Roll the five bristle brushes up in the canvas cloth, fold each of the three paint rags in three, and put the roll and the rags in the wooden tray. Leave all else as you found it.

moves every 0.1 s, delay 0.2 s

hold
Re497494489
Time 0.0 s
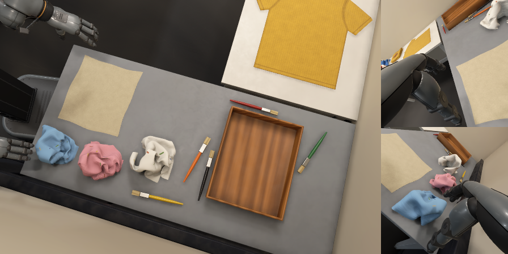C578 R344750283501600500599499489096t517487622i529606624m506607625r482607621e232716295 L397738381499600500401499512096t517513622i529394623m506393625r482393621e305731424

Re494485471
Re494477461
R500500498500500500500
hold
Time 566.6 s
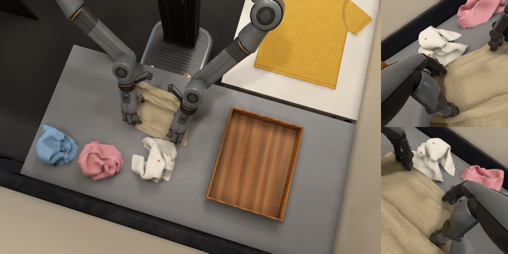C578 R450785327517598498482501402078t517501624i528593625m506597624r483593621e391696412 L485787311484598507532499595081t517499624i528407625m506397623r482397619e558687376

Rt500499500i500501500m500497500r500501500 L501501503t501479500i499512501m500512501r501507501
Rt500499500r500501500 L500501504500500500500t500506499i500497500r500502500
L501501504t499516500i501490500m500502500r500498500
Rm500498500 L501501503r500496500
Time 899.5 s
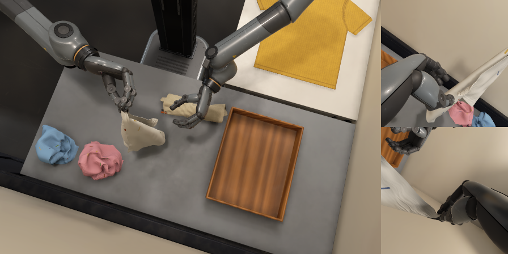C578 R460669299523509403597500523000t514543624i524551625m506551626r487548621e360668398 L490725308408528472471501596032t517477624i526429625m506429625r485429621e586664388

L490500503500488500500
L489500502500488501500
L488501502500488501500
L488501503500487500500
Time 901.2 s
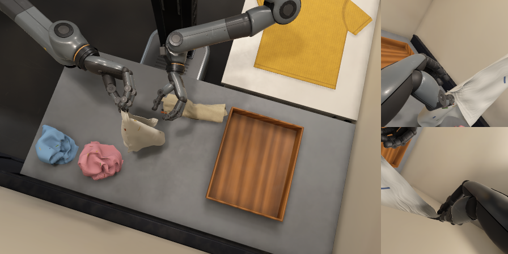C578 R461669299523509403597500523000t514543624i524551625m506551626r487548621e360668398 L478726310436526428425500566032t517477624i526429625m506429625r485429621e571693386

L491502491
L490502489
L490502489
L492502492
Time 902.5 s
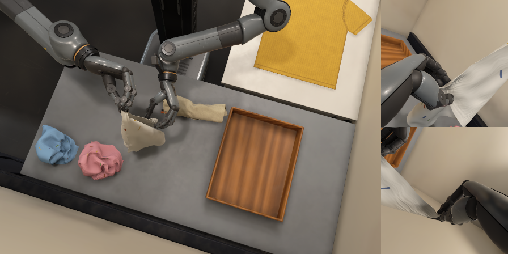C578 R461669299523509403597500523000t514543624i524551625m506551626r487548621e360668398 L471727303436526428425500566025t517474624i525433625m506432625r486433621e565697382

Lt500496500i500505500m500505500r500505500
Lt500496500i500505500m500505500r500505500
Lt500495500i500505500m500505500r500505500
Lt500495500i500505500m500505500r500506500
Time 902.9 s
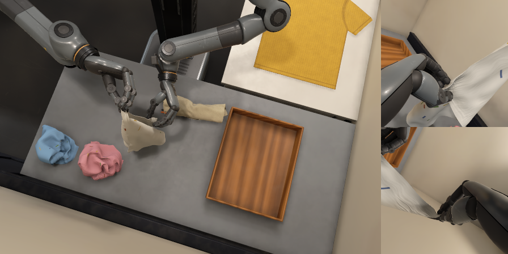C578 R461669299523509403597500523000t514543624i524551625m506551626r487548621e360668398 L471727303436526428425500566014t517469624i525438625m506438625r486438621e565697382

Lt500495500i499505500m500505500r500506500
Lt500495500i499506500m500505500r501506500
Lt500495500i499506500m500505500r501506500
Lt500495500i499506499m500505500r501506500
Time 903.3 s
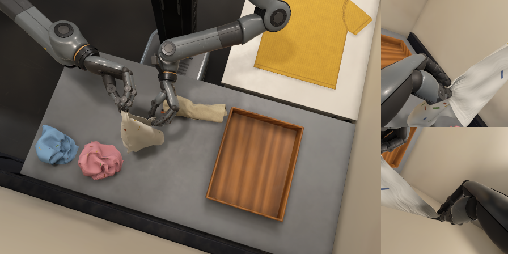C578 R461669299523509403597500523000t514543624i524551625m506551626r487548621e360668398 L471727303436526428425500566004t517464624i524444625m506443625r487445621e565697382

Lt500494500i499506499m500506500
Lt500492499
Lt501490497i499507498m500503498
Lt502478492i499513495m500507496
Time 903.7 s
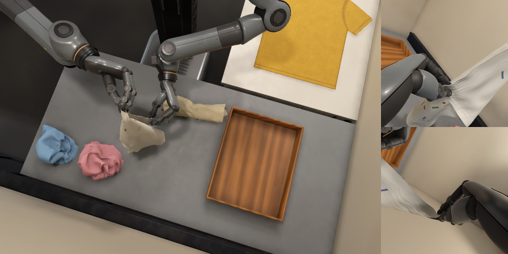C578 R461669299523509403597500523000t514543624i524551625m506551626r487548621e360668398 L471727303436526428425500566000t516462625i524447626m506449626r487452621e565697382

Lt504469487i499518492m500510494
Lt504468486i498519492
hold
hold
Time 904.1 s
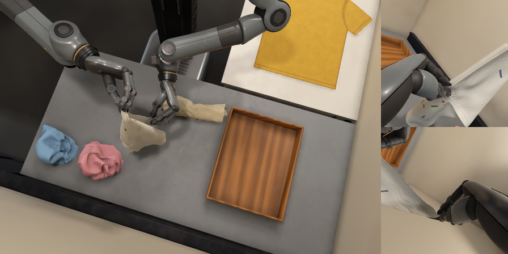C578 R461669299523509403597500523000t514543624i524551625m506551626r487548621e360668398 L471727303436526428425500566000t516461625i524449625m506449626r487452621e565697382

hold
hold
hold
hold
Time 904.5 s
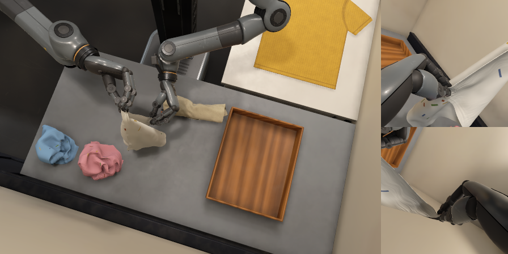C578 R461669299523509403597500523000t514543624i524551625m506551626r487548621e360668398 L471727303436526428425500566000t515461625i524450625m506449626r487452621e565697382

hold
hold
hold
hold
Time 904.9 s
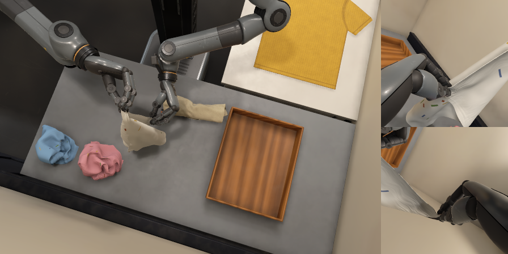C578 R461669299523509403597500523000t514543624i524551625m506551626r487548621e360668398 L471727303436526428425500566000t515461625i524450625m506449626r487452621e565697382

hold
hold
hold
hold
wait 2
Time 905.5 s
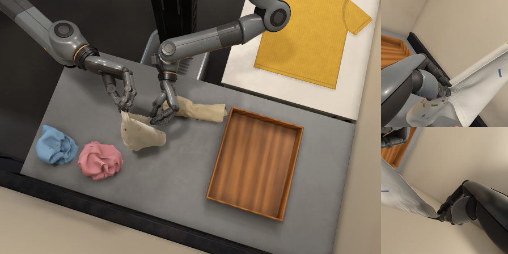C578 R461669299523509403597500523000t514543624i524551625m506551626r487548621e360668398 L471727303436526428425500566000t515461625i524450625m506449626r487452621e565697382

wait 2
R500500500501501500500 L501500500499501500500
R501500499502502500500 L503499499499503500500
R501500499503505500500 L506498498500505500500
R501500498505507500500 L509497498500507500500
R501500497507508500500 L511497497500510500500
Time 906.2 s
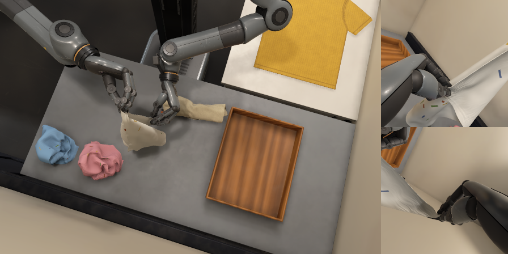C578 R461670299521511403598499521000t514544624i524551625m506551626r487548621e360666397 L472727303434526430427501569000t515461625i524450625m506449626r487452621e566696382

R501501497508510500500 L511496496499511499500
R501501497509510500500 L511495496499511499500
R500501496509511499500 L512496496500512499500
R501501497508511499500e511464491 L512496495500512499500
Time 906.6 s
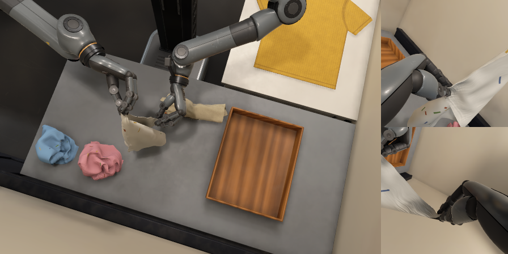C578 R461671298507522403600498507000t514544624i524551625m506551626r487548621e360652393 L476725302425526440438502578000t515461625i524450625m506449626r487452621e573688382

R501502497508510499500 L512496495500511499500
R501501496509510498500 L512496494500511498500
R501502497509510498500 L512496493500511497500
R500502497508510497500 L512496492500512496500
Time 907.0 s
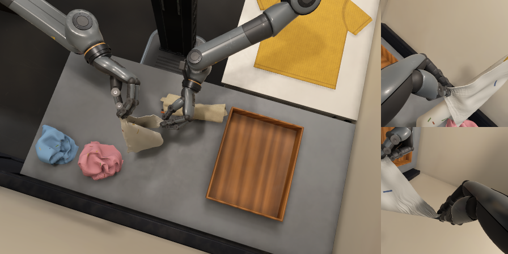C578 R460672296494532406600496493000t514544624i524551625m506551626r487548621e365637389 L480724300416527452451503587000t515461625i524450625m506449626r487452621e579677382

R500502496508511497500 L512496491500512496500
R501502496508511497500 L511496491500511496500
R501501496508510496500 L512496491500511496500
R501501496508510496500 L512496491500511497500
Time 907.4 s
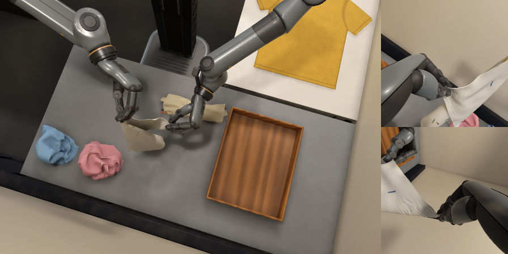C578 R460674295480546414597494475000t514544624i524551625m506551626r487548621e371629386 L486722297410532469469505595000t515460625i524450625m506448626r487452621e583668382

R500501496508510497500 L511497491500511496500
R500502496508510496500 L510496491500511495500
R500502496507510495500 L510495490500511495500
R500502496507510495500 L510495489499510495500
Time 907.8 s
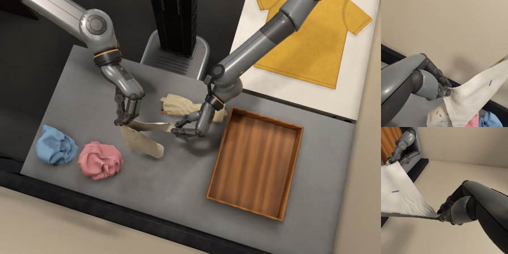C578 R460675293470558424591494459000t514544624i524551625m506551626r487548621e376624384 L491721293408537485486506599000t514460624i524450625m506448626r487452621e584664383

R500501495507510495500 L509495489499509494500
R500502496506510494500e511495495 L508493488499508493500
R499502496506510494500 L507492488498508493500
R499502496506510494500 L507493488498508492500
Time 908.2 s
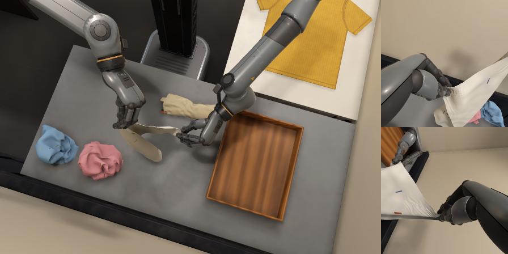C578 R459677291464568436583492445000t514544624i524551625m506551626r487548621e381622382 L495719289411545498502507600000t514460624i524451625m506448626r487452621e584666383

R499502495506510493500 L507493487498508492500
R499503495506510493500 L508492486498508492500
R499503495506510493500 L507493488498508493500
R499502496505510493500 L507492488498507493500
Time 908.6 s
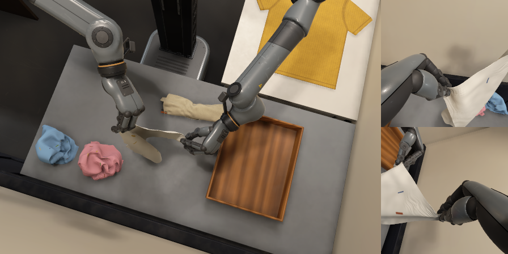C578 R459678290463577449573490432000t514544624i524551625m506551626r487548621e385622380 L499716284417555508515509598000t514460624i524451625m506448626r487452621e582665380

R499502496505510493500 L506492489498506492500
R498502496504510493500 L505491490497504492500
R499503496504510492500 L505491491497502493500
R498503496503510492500 L504491492497501493500
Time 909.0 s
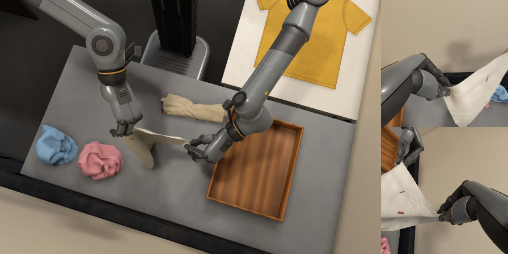C578 R459680288464585461560489421000t514544624i524551625m506551626r487548621e388623378 L502713279425565514526510596000t514460624i524451625m506448626r487452621e580665375

R498503496502510492500 L504490492497500493500
R498502496502510491500 L504490493497499493500
R498503496503510491500e503503498 L504490493497498493500
R498503496503510491500 L504490493497499492500
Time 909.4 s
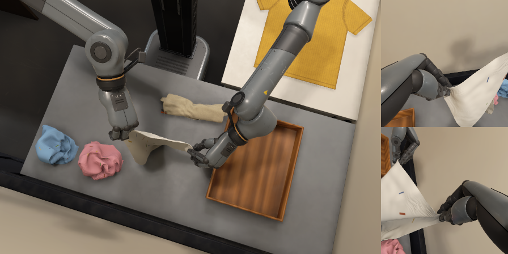C578 R458681286470591470546486412000t514544624i524551625m506551626r487548621e389626377 L504709275432573512528511595000t514460624i524451624m506448626r487452621e579661373

R499503496502509491500 L504490493497499493500
R498503496502510492500 L504490493497499493500
R497503496502510492500 L503490493497499493500
R497503496502510491500 L503490493496499493500
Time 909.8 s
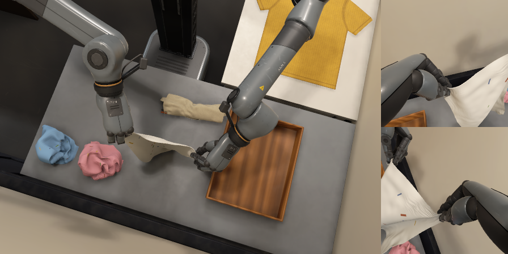C578 R458683285479595478530485406000t514543624i524551625m506551626r487548621e390628376 L506706271441580507528512595000t514460624i524451624m506448626r487452621e579656372

R498503496502510491500 L503490494496499493500
R499503497501510491500 L502489495497499493500
R498504497500509491500 L502490495497499493500
R497504497499509491500 L501489496497499492500
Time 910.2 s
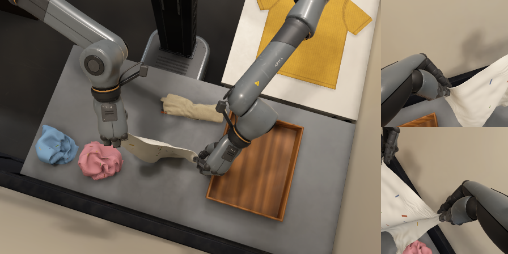C578 R457684283487598483516485402000t515543624i524551625m506551626r487548621e390631375 L508702269449586503528514595000t514460624i524451624m506448626r487452621e579652371

R497503496498510491500 L500489496497498492500
R498503497498510491500e498505500 L500488496497498493500
R498504497498510491500 L500489497497499493500
R498504497498510491500 L500489497496499493500
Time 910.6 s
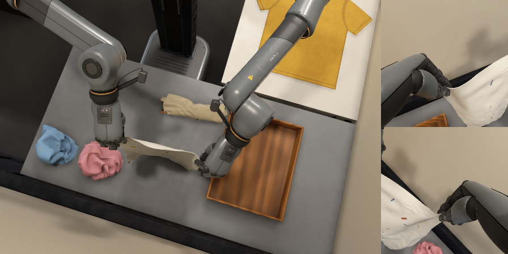C578 R457686281500599483497483401000t515543624i524551625m506551626r487548621e389634375 L509697266460592497528515595000t514460624i524451624m506448626r487452621e578650370

R498504497498510492500 L500489496496499493500
R498503498498508492500 L500490497497499494500
R498503498499507493500 L500492498498499495500
R498503499499505495500 L500494498498499496500
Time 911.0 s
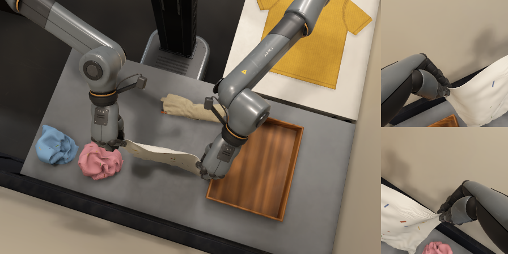C578 R456688280510597480480482404000t515543624i524551625m506551626r487548621e388637375 L509692264470595492528517595000t514460624i524451624m506448626r487452621e577648369

R500501499499503497500 L500496499499500497500
hold
hold
hold
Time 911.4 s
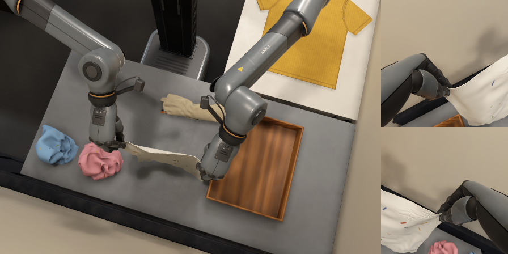C578 R456688279515596478472482405000t515543624i524551625m506551626r487548621e387640375 L509690263475596490528517594000t514459624i524451624m506448626r487452621e577648368

hold
hold
hold
hold
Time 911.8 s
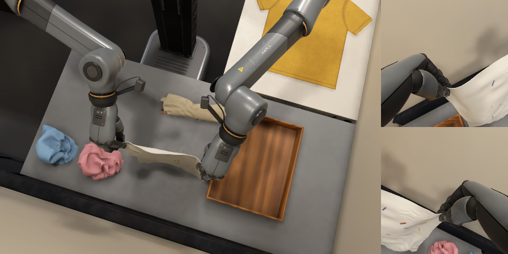C578 R456689279515596478473482405000t515543624i524551625m506551626r487548621e387640375 L510690263475596490528517594000t514459624i524451624m506448626r487452621e577648368

hold
hold
hold
hold
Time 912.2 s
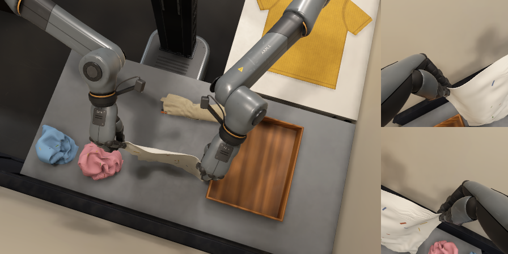C578 R456689279515596478473482405000t515543624i524551625m506551626r487548621e387640375 L510690263475596490528517594000t514459624i524451624m506448626r487452621e577648368

hold
hold
hold
hold
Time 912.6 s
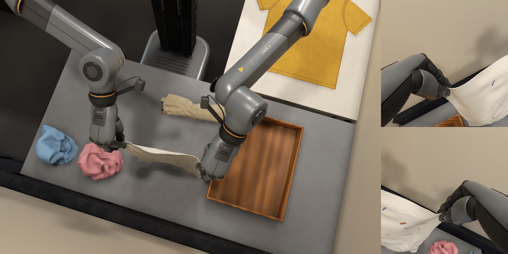C578 R456689279515596478473482405000t515543624i524551625m506551626r487548621e387640375 L510690263475596490528517594000t514459624i524451624m506448626r487452621e577648368

hold
R498500500500501500500 L498500500
R496500500 L497501499
R494501499 L495501498500499499500
R492502498501500501500 L493501498
R489503498 L491502497499500499500
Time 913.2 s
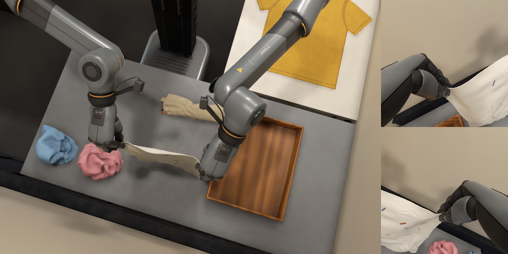C578 R455689279515596478472482406000t515543624i524551625m506551626r487548621e387640375 L509690263475596490528517594000t514459624i524451624m506448626r487452621e577648368

R488503498500500501500 L490503497499500499500
R489504498500500501500e496497502 L490504498499500498500
R491504499500500501500 L492504500
R494504502500501501500 L495505502m500512494
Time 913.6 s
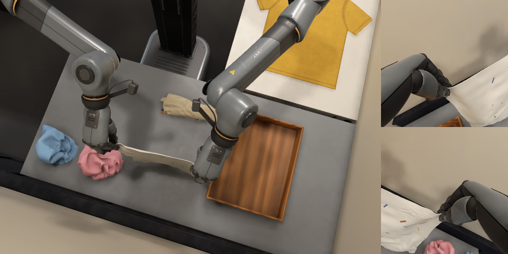C578 R450690278513597478472483406000t515543624i524551625m506551626r487548621e385641376 L505692262477597489528518594000t514459624i524451624m506448626r487452621e575650365

R498506505 L498506505
R500507508 L500508507
R501508509 L502508509
R502508509 L503508510
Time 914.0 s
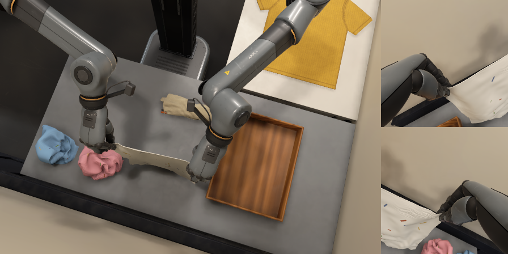C578 R448693279512597478472483406000t515543624i524551625m506551626r487548621e384640376 L503694263478597488528518594000t514459624i524451624m506448626r487452621e574652365

R503509510 L503508510
R503509510 L503509509
R503509509 L503509509
R503508509 L503508509
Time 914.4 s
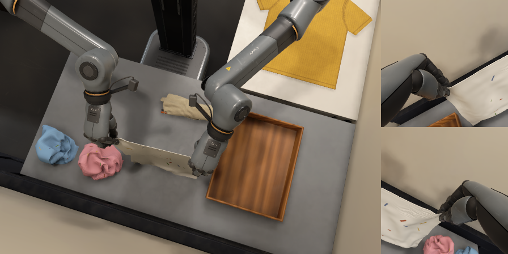C578 R449696283512597478472482406000t515543624i524551625m506551626r487548621e382642377 L504698267478597488528518594000t514459624i524451624m506448626r487452621e576652368

R503508510 L502508510e505494507
R503509510 L502508510
R503510510e497500501 L503509510
R503510510e498501500 L503510510
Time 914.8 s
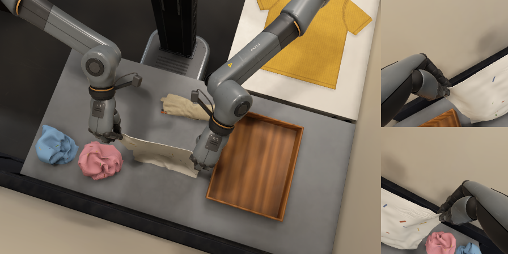C578 R451700287512597478472482406000t515543624i524551625m506551626r487548621e380644378 L505702271478597488528518594000t514459624i524451624m506448626r487452621e579650371

R503510510 L503511510
R503513511 L503513511
R503513511 L504513511
R503513511 L503513511500500499500
